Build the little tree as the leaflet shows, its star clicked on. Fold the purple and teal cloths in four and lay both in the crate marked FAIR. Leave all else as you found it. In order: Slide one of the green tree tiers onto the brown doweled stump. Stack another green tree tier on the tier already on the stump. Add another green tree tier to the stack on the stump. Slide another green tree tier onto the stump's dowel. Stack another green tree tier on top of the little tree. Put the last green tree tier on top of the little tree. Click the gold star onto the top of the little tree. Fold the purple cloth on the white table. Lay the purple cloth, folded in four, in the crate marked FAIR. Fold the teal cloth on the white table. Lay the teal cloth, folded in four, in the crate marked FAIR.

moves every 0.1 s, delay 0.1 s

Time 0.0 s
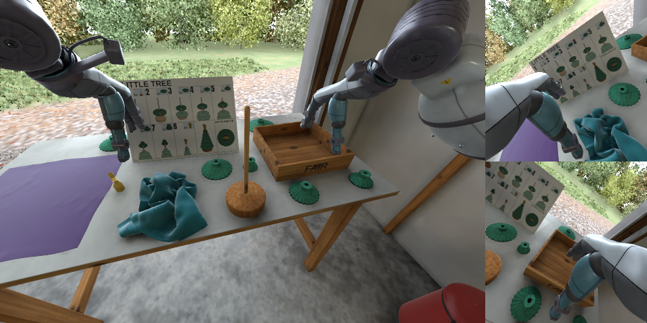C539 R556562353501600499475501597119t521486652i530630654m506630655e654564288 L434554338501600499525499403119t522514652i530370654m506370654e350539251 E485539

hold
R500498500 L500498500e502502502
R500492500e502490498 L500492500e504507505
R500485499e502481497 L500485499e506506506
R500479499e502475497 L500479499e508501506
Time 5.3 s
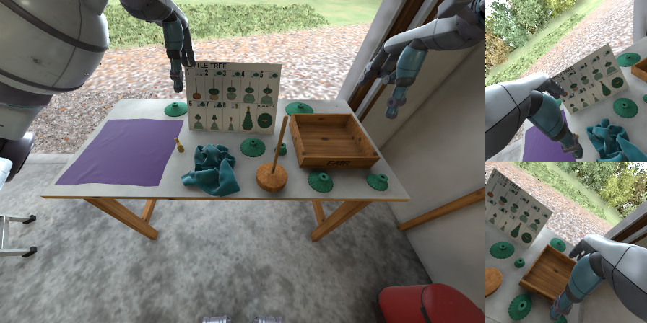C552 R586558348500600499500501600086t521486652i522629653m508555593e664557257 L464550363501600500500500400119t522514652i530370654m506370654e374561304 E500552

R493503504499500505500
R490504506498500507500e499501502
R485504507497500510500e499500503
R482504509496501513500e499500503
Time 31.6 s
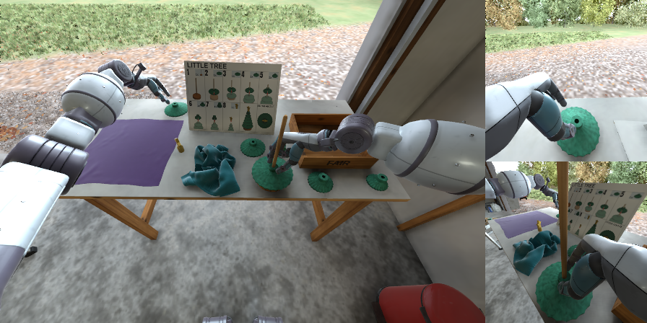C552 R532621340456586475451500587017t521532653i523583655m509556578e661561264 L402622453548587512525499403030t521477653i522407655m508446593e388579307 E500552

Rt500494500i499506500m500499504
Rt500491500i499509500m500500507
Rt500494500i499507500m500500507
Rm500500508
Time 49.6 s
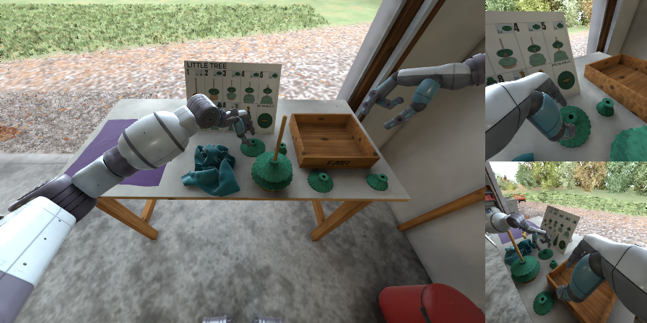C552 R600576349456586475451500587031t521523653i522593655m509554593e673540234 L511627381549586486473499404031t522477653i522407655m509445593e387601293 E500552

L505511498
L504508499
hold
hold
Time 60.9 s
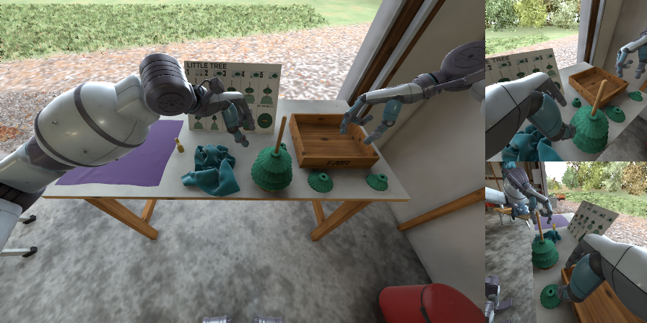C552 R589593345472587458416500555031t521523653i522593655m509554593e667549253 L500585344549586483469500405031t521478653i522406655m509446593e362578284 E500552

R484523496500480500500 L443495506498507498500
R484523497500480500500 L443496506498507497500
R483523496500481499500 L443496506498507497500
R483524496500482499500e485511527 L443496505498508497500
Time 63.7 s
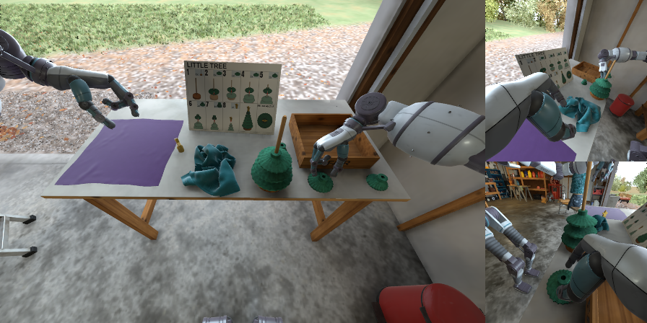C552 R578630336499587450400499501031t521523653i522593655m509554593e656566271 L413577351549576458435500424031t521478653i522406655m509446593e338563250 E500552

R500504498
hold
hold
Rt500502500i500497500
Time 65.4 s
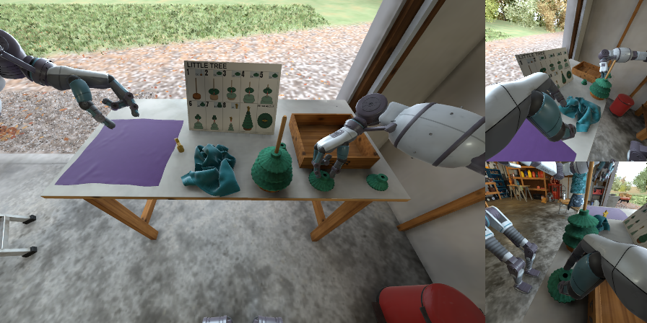C552 R578626335499587450400499501015t522533653i524582655m509554585e657565270 L413577351549576458435500424031t521478653i522406655m509446593e338563250 E500552

R500489500m500500496
R500494500
Rm500500496
hold
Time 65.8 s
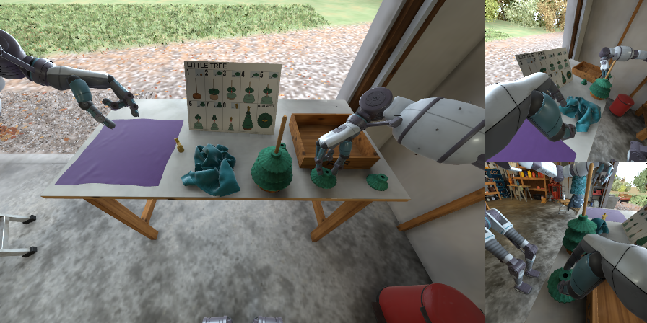C552 R578624335499587450400499501015t522533653i524582655m509554580e657564270 L413577351549576458435500424031t521478653i522406655m509446593e338563250 E500552

Rm500501498
hold
R498497501499501500500
R496490502500502500500
R493482505500503500500e501492502
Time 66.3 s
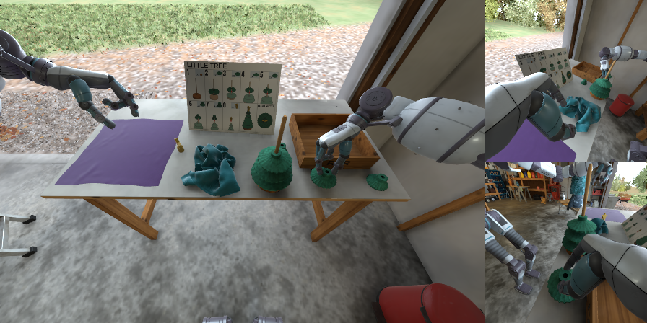C552 R577622335498586450400499503015t522533653i524582655m509555579e657563270 L413577351549576458435500424031t521478653i522406655m509446593e338563250 E500552

R490475506500505500500e501489503
R487469508500506500500
R484463509500508500500
R482457511500509500500
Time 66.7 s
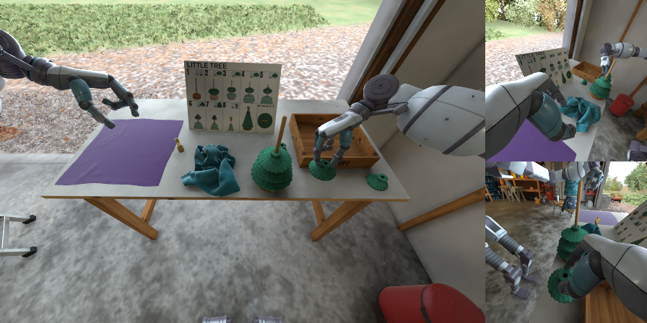C552 R571609339494586450401500512015t522533653i524582655m509555579e657560271 L413577351549576458435500424031t521478653i522406655m509446593e338563250 E500552

R481454511500509500500
R480452512500509500500e498486508
R480452512500510501500e498484508
R480452512500510501500e497484509
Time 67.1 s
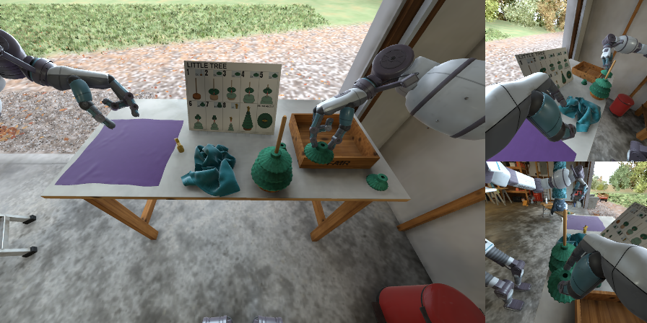C552 R562590344487587452403500525015t522533653i524582655m509555579e656554274 L413577351549576458435500424031t521478653i522406655m509446593e338563250 E500552

R481454511499510500500e496487510
R480453511499510500500e496486510
R480453512500510501500e495485511
R480453511501509501500
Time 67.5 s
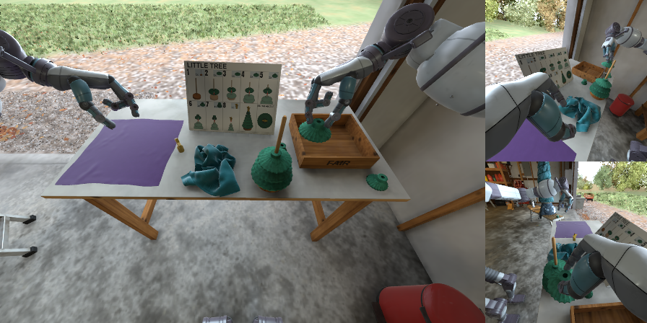C552 R554571350481586453408500538015t522533653i524582655m509555579e654548278 L413577351549576458435500424031t521478653i522406655m509446593e338563250 E500552

R481455511500509500500
R483460509500508500500
R485465508500507500500
R489472507500506501500e495488508
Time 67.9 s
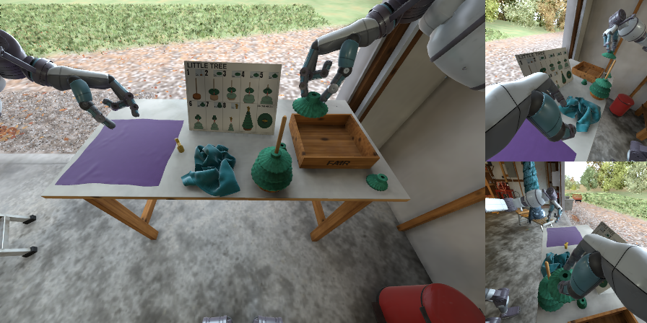C552 R547555353476586456412500548015t522533653i524582655m509555579e652543283 L413577351549576458435500424031t521478653i522406655m509446593e338563250 E500552

R492478506500504501500e497489505
R494486504500503501500
R497493501
R499498500
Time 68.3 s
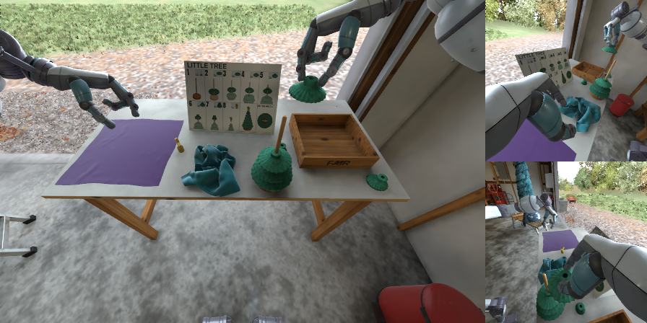C552 R545550355474586457414500551015t522533653i524582655m509555579e651540285 L413577351549576458435500424031t521478653i522406655m509446593e338563250 E500552

hold
hold
R495501495
R489502490
R482503483
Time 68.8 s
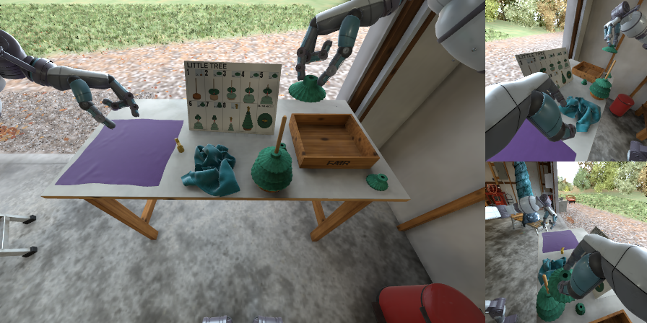C552 R544550354474586457414500551015t522533653i524582655m509555579e651540285 L413577351549576458435500424031t521478653i522406655m509446593e338563250 E500552

R478503479
R476503476
R477503476
R481503481500500500500
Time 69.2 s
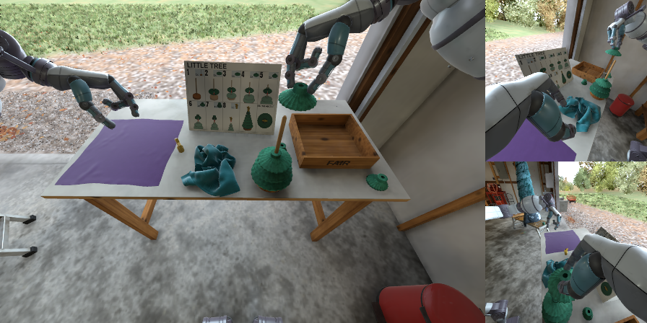C552 R535551345474586457414500551015t522533653i524582655m509555579e651541284 L413577351549576458435500424031t521478653i522406655m509446593e338563250 E500552

R486504486
R492504493
R497505497e501499499
R499506500e501499499 Le499496499
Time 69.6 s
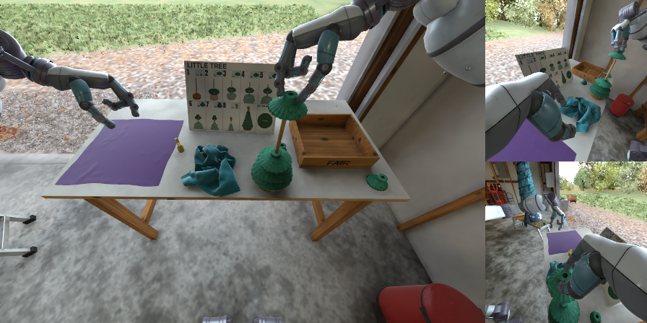C552 R530553340474587457414500551015t522533653i524582655m509555579e651541284 L413577351549576458435500424031t521478653i522406655m509446593e338563250 E500552

R500508500
R500509500
R501511500t502510498m500501500
R500509500
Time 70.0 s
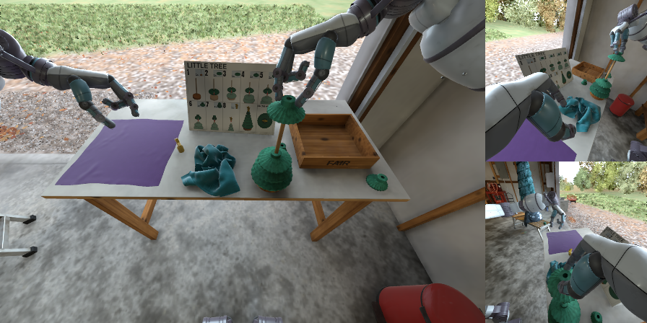C552 R530557340474586457414500551015t522533653i524582655m509555579e651543284 L413577351549576458435500424031t521478653i522406655m509446593e337562250 E500552

R500506501
R500503500
hold
hold
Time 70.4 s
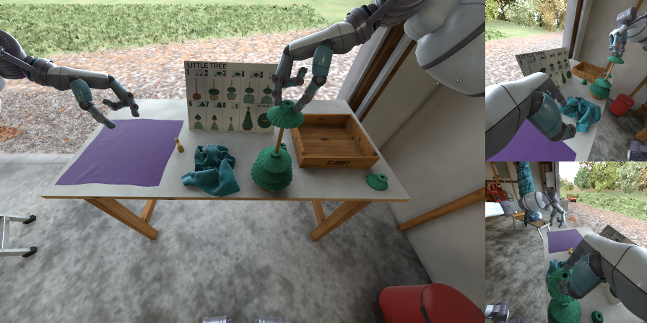C552 R530559340474586457414500551016t522533653i524582655m509556579e652543283 L413577351549576458435500424031t521478653i522406655m509446593e337562250 E500552

hold
R500504501
R500509501
R500517500
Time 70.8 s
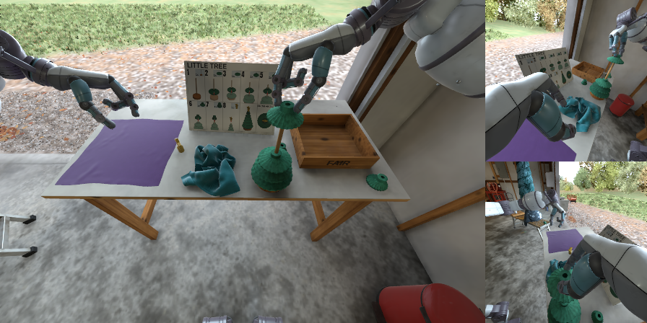C552 R530560340474586457414500551016t523533653i524582655m509556579e652544283 L413577351549576458435500424031t521478653i522406655m509446593e337562250 E500552

R500524500
R500534500e503510495
R500541500e503512494
R500546501e502515494
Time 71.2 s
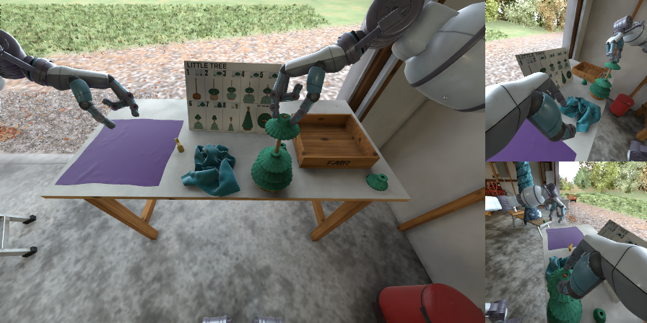C552 R530573340474586456414500551016t523533654i524582655m509556579e653548281 L413577351549576458435500424031t521478653i522406655m509446593e337562250 E500552

R500544501e501515495
R500539500 L500501500
R499530500
R499518501
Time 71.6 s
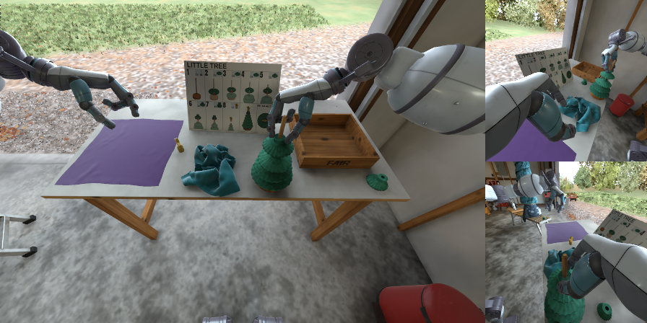C552 R530588340474586456414500551016t523533654i524582655m509556579e653554280 L413577351549576458435500424031t521478653i522406655m509446593e337562250 E500552

R500510501t500508498i501492498
R500504500t500503499i500498499
Rt499500500i500501500
Rt500499500
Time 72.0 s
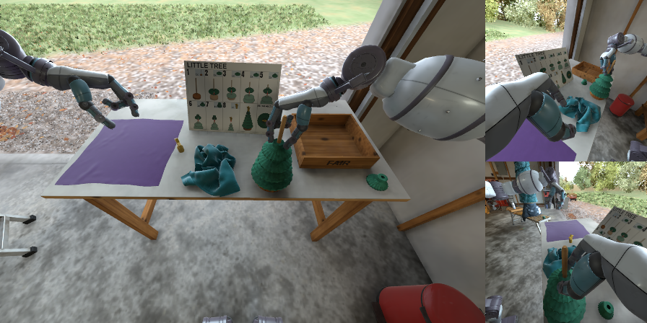C552 R530591340474586457414500551018t523531654i523583655m509556579e653555279 L413577351549576458435500424031t521478653i522406655m509446593e337562250 E500552

Ri500501500
Ri500501500
Rt501498500i500503500
Rt500494500i499507500m500499504
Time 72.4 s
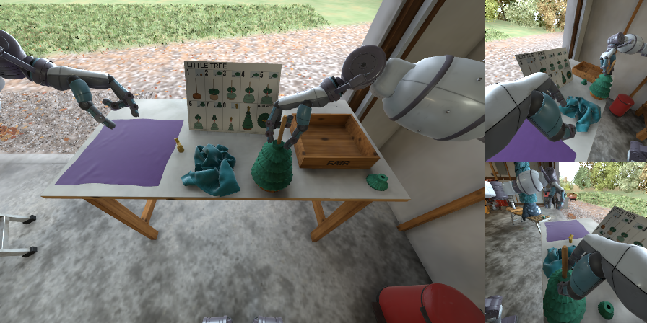C552 R530591340474586457414500551020t523530654i523584655m509556579e653555279 L413577351549576458435500424031t521478653i522406655m509446593e337562250 E500552

Rt499492500i498509500m500500507
Rm500500507
Rm500500507
Rt499499500m500499506
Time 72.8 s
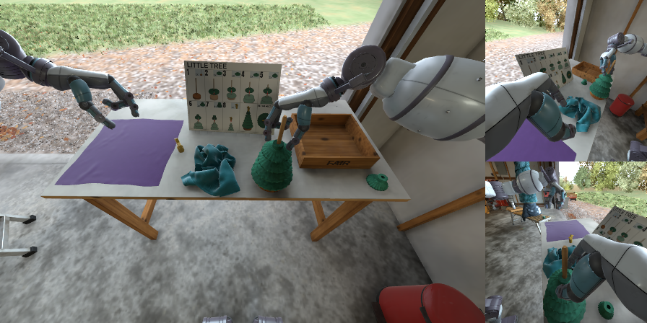C552 R530591340474586457414500551031t522523654i522593655m509555587e653555279 L413577351549576458435500424031t521478653i522406655m509446593e337562250 E500552

Rm500499505
hold
Rm500500502
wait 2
R502495503
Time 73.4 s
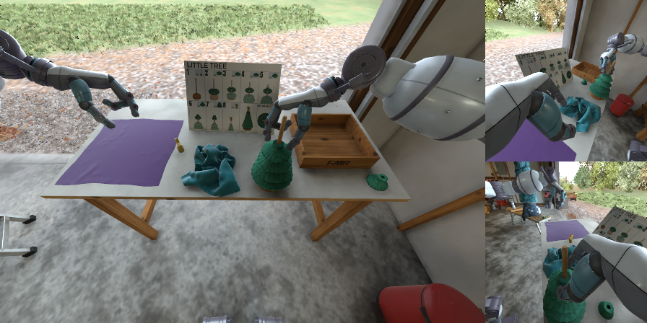C552 R530591340474586457414500551031t522522654i522593655m509554593e653555279 L413577351549576458435500424031t521478653i522406655m509446593e337562250 E500552

R503490506
R506484510
R508480514
R513477519500501500500
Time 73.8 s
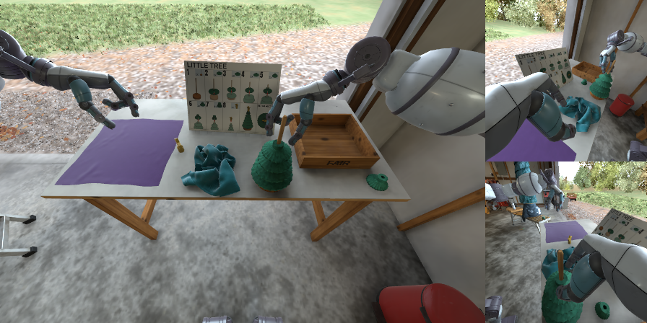C552 R532584345474586457414500551031t522522654i522593655m509554593e652553281 L413577351549576458435500424031t521478653i522406655m509446593e337562250 E500552

R518478522500502500500e499488504
R526484521500504500500
R532489517500507500500
R539499509500510500500
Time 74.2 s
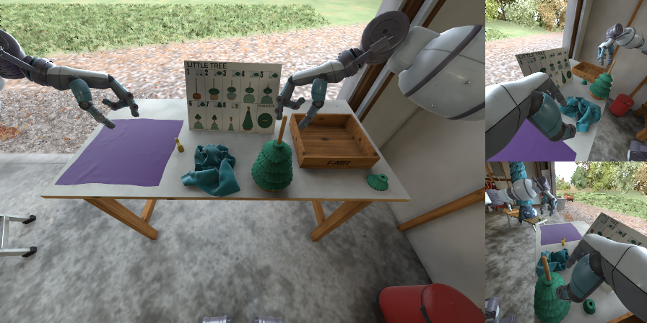C552 R541579352472586458417500556031t522522654i522593655m509554593e654550279 L413577351549576458435500424031t521478653i522406655m509446593e338562250 E500552

R544506502500513500500
R548513494500516500500e527493451
R549516489500518499500e528490444
R550518487500519499500e526488441
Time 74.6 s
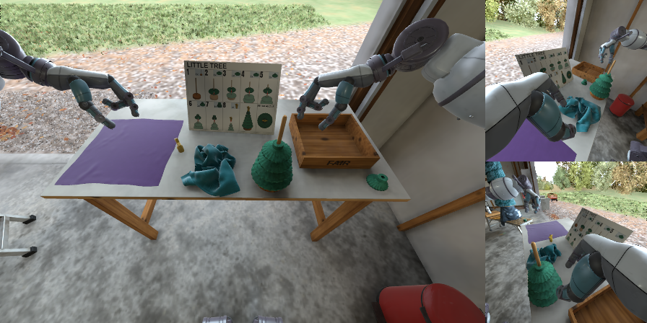C552 R560583351464586465431500572031t522522654i522593655m509554593e664548261 L413577351549576458435500424031t521478653i522406655m509446593e337562250 E500552

R550519487500519500500
R551519487500519500500
R550519487500519500500
R550518487500519500500
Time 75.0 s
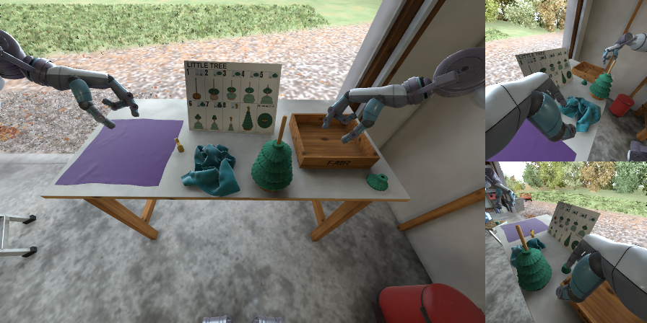C552 R580590346456586476452500588031t522522654i522593655m509554593e672543238 L413577351549576458435500424031t521478653i522406655m509446593e337562250 E500552

R550518487500519500500
R550519487499519500500
R550519487500519499500
R550519487500519499500
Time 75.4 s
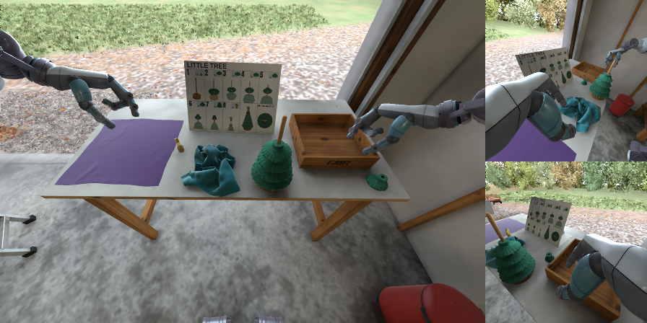C552 R602599341451586490480500598031t522522654i522593655m509554593e674536218 L413577351549576458435500424031t521478653i522406655m509446593e337562250 E500552

R549519487500519500500
R549519487500519500500e498485464
R549518487500519500500
R547519488500518499500
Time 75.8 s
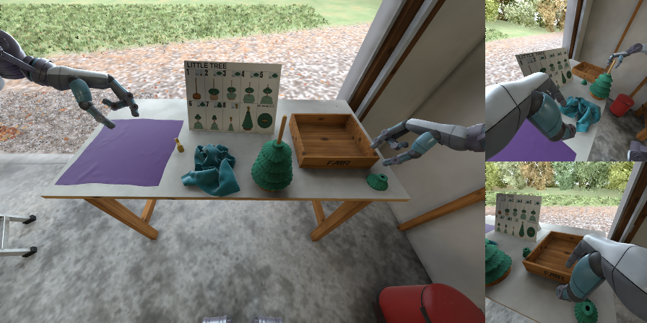C552 R622606336449586503507500600031t522522654i522593655m509554593e674529203 L413577351549576458435500424031t521478653i522406655m509446593e337562250 E500552

R543521488500516499500
R536522491500513500500
R528524493500511500500
R519524496499508499500
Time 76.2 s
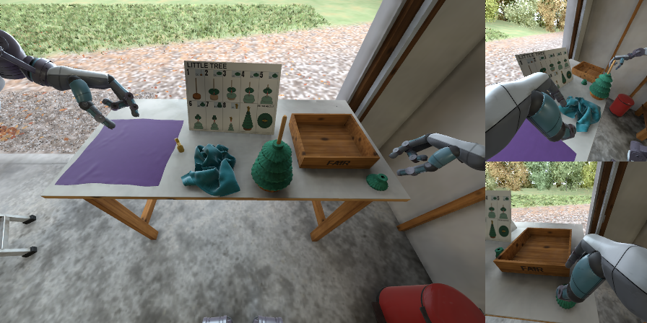C552 R636615332451586512525500597031t522522654i522593655m509554593e673525197 L413577351549576458435500424031t521478653i522406655m509446593e337562250 E500552

R511521497500505499500
R505517499
R502514499
R500508500
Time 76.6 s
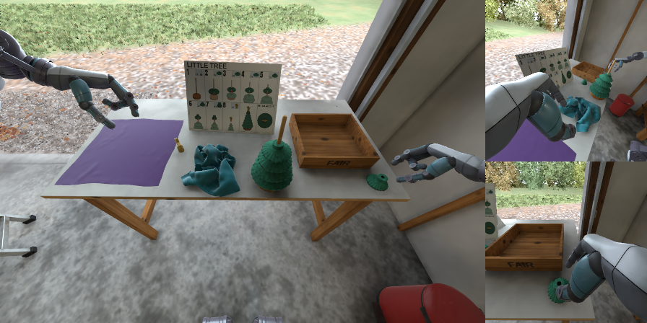C552 R638622332452586514527500596031t522522654i522593655m509554593e673525198 L413577351549576458435500424031t521478653i522406655m509446593e337562250 E500552

hold
hold
hold
R497504499
R495509499
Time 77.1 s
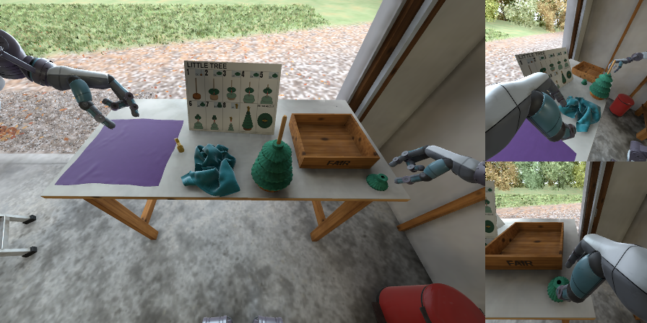C552 R637622332452587514527500596031t522522654i522593655m509554593e673525199 L413577351549576458435500424031t521478653i522406655m509446593e337562250 E500552

R492515499
R491517499
R492516499
R493513500
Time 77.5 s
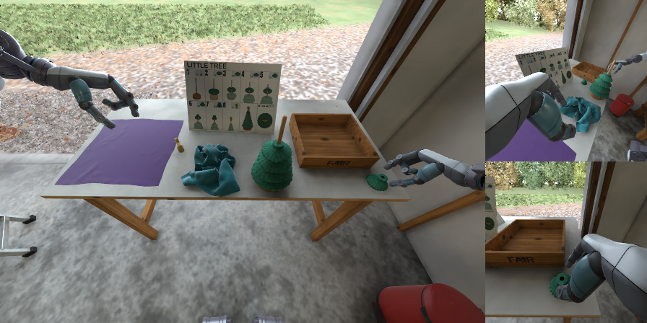C552 R634628331452587514527500596031t522522654i522593655m509554593e673526201 L413577351549576458435500424031t521478653i522406655m509446593e337562250 E500552

R496510501
R497508501
hold
hold
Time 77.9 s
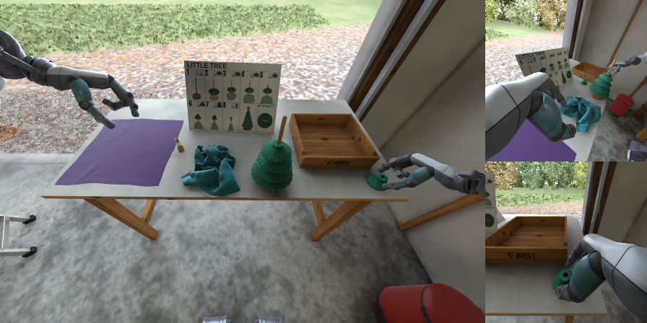C552 R633632332452587514527500596031t522522654i522593655m509554593e674527203 L413577351549576458435500424031t521478653i522406655m509446593e337562250 E500552

R500500500
Rt500503500i500497500
Rt500506500i501493500
Rt500509500i501490500
Rt500511500i501489500
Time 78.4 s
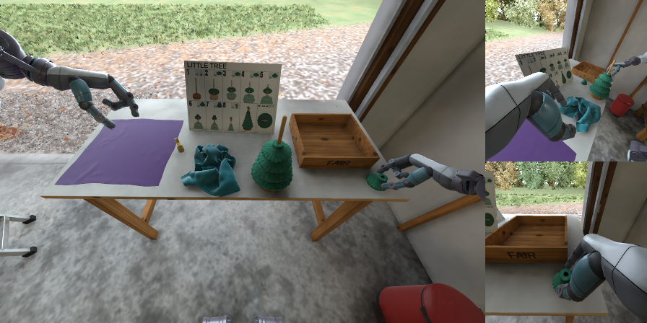C552 R633632332452587514527500596022t522528654i522587655m509554593e674527203 L413577351549576458435500424031t521478653i522406655m509446593e337562250 E500552

Rt500511500i501493500
Rt500505500i501493500
Rt500501499i501495499
Rt500504498i501491498m500500497
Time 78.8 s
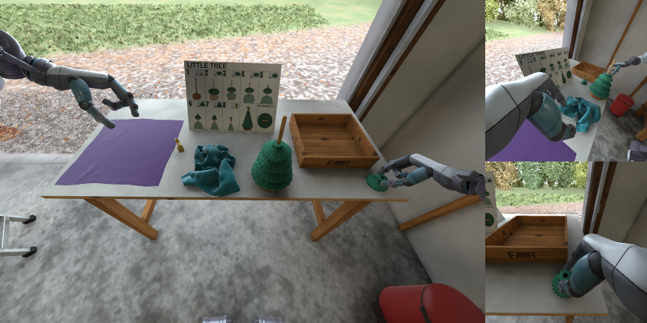C552 R633632332452587514527500596015t522533654i523581656m509554593e674527203 L413577351549576458435500424031t521478653i522406655m509446593e337562250 E500552

Rt500509497i501490497m500499496
Rt501510497m500499496
R500499500t501512497i502490497m500500496
R500496500m500500496e500502496
